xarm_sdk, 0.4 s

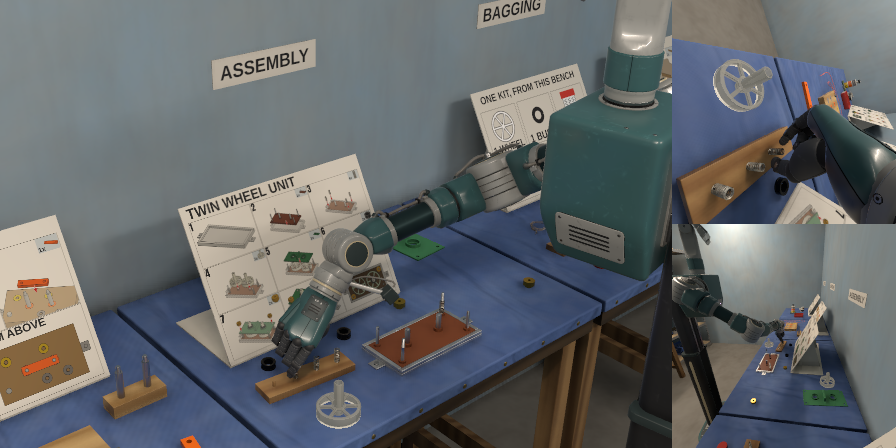R 477 235 41, 34 13 -93, -35 94 0, 10, tips 15 29 125, 15 65 125, 7 43 74, -10 40 66, -22 39 60. Base. Camera -433 1200 980, 58 -68 -45, -76 -65 1
arm.set_servo_cartesian([477.1, 235.4, 40.7, 180.0, 21.0, -159.6])
arm.set_gripper_position(88)
arm.move_thumb(15.0, 29.0, 124.7)
arm.move_index(15.5, 64.6, 125.2)
arm.move_middle(6.6, 43.3, 73.6)
arm.move_ring(-9.8, 40.1, 66.0)
arm.move_little(-21.5, 39.2, 59.9)
base.move(0.0, 0.0, 0.0)

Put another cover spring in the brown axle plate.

arm.set_servo_cartesian([477.2, 235.6, 38.9, 180.0, 21.0, -159.6])
arm.set_gripper_position(0)
arm.move_thumb(15.0, 36.7, 124.2)
arm.move_index(15.5, 58.1, 125.3)
arm.move_middle(6.6, 43.2, 73.4)
arm.move_ring(-10.0, 40.1, 65.8)
arm.move_little(-21.3, 39.3, 60.0)
base.move(0.0, -0.2, 0.0)
